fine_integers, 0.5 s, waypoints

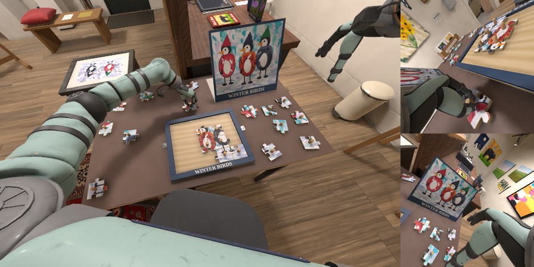R 503 -247 315, 0 0 -100, 100 0 0, 81, tips 13 -10 103, 18 89 104, 3 90 105. L 582 147 23, 0 -1 -100, -8 100 0, 4, tips 13 -31 104, 21 -47 106, 5 -48 105. Camera 145 -7 528, 48 13 -87, 18 -98 -4
50261,-24696,31522,22207,22185,34,8060,1259,-1032,10331,1784,8896,10429,338,8961,10529,58184,14735,2345,1324,-31379,78,373,1258,-3115,10440,2064,-4652,10558,475,-4845,10533

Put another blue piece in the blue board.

50246,-24688,31532,22203,22188,22,8060,1258,-1031,10331,1784,8896,10429,337,8961,10529,56197,14156,6184,1464,-31375,56,0,1352,-3940,10130,1864,-4250,10358,466,-4449,10319
